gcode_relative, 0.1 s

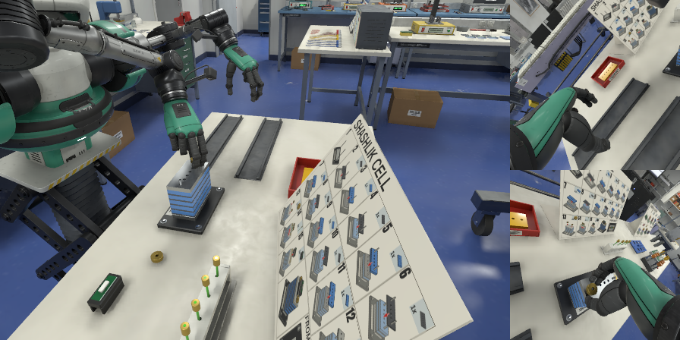R 415 22 121, 0 0 -100, 75 -67 0, 28, tips 15 25 124, 24 68 125, 6 69 126, -10 41 57, -22 41 52. L 414 322 182, 0 -1 -100, -98 21 0, 77, tips 15 -1 124, 24 -93 125, 7 -93 126, -10 -40 66, -22 -39 59. Base. Camera 777 -516 496, -30 78 -54, 93 36 0

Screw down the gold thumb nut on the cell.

T1 G91 G1 X0.0 Y0.0 Z0.0 A0.2 B0.0 C11.2 S29.1
T1 M100 (index) 0.0 1.0 0.0
T1 M100 (ring) 0.0 -0.8 2.0
T1 M100 (little) 0.4 -0.4 2.1
T2 G91 G1 X0.0 Y0.0 Z0.0 A0.0 B0.0 C0.0 S77.0
